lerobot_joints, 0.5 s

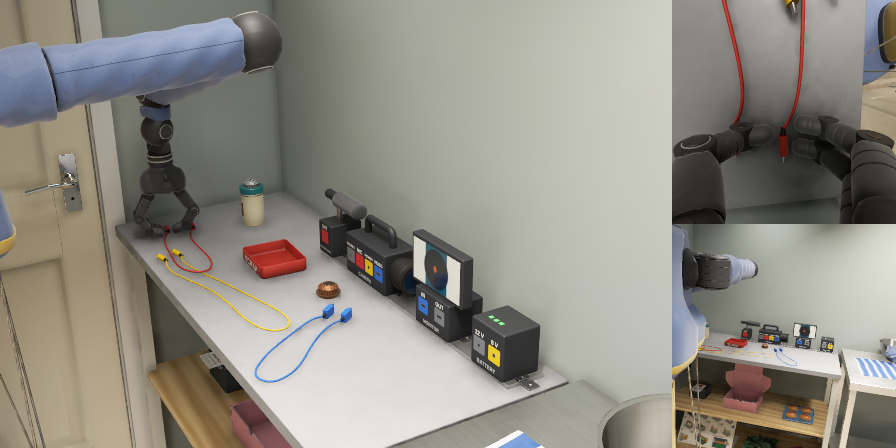R joints 94 10 -112 109 -69 -3 30, 604 92 4, 0 -1 -100, -93 38 0, 21, tips 0 -23 158, 15 21 160, -15 21 160. Torso joints 767. Camera -309 -1786 835, 56 74 -37, 79 -62 -3
{"j1.pos": 94.4, "j2.pos": 10.2, "j3.pos": -112.0, "j4.pos": 109.5, "j5.pos": -69.1, "j6.pos": -2.7, "j7.pos": 30.0, "grip.pos": 14, "thumb_x.pos": 0.0, "thumb_y.pos": -22.6, "thumb_z.pos": 158.4, "index_x.pos": 15.2, "index_y.pos": 20.7, "index_z.pos": 160.1, "middle_x.pos": -15.2, "middle_y.pos": 20.7, "middle_z.pos": 160.1, "t1.pos": 767.0}

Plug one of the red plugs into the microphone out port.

{"j1.pos": 94.4, "j2.pos": 10.2, "j3.pos": -112.0, "j4.pos": 109.4, "j5.pos": -69.1, "j6.pos": -2.8, "j7.pos": 30.0, "grip.pos": 7, "thumb_x.pos": 0.0, "thumb_y.pos": -17.6, "thumb_z.pos": 158.4, "index_x.pos": 15.2, "index_y.pos": 15.7, "index_z.pos": 160.1, "middle_x.pos": -15.2, "middle_y.pos": 15.7, "middle_z.pos": 160.1, "t1.pos": 767.1}
